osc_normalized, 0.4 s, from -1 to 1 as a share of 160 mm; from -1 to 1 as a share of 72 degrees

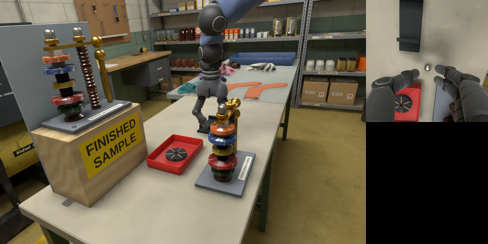R 539 -727 946, 0 -1 -100, -93 36 0, 34, tips 0 -29 176, 15 28 178, -15 28 178. Base. Camera 560 31 1306, 11 -91 -41, -99 -8 -8

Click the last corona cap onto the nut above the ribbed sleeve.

[0.002, -0.001, -0.174, 0.000, 0.000, 0.000, 0.56, 0.000, 0.000, 0.000, 0.000, 0.000, 0.000, 0.000, 0.000, 0.000, 0.000, 0.000, 0.000]
